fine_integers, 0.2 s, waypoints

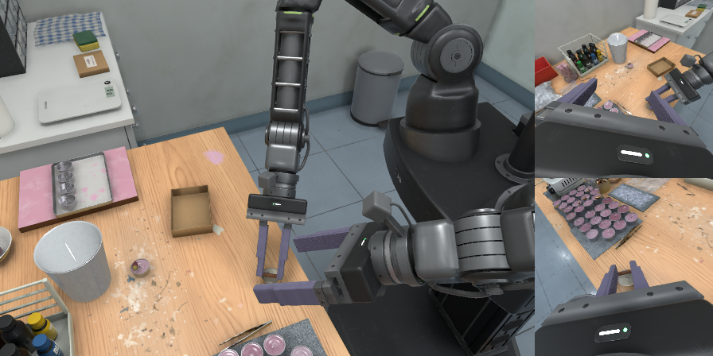R 476 8 43, 30 65 -70, 91 -42 0, 27. L 486 123 226, 68 -48 -55, -69 -69 -24, 110. Camera 597 437 721, -19 -70 -69, -96 27 0
47574,795,4348,-21539,-13841,-9140,2746,48612,12272,22615,23697,-11627,13973,11000

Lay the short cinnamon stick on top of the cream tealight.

47534,747,3579,-21557,-13843,-9142,2486,48596,12274,22618,23689,-11635,13989,11000
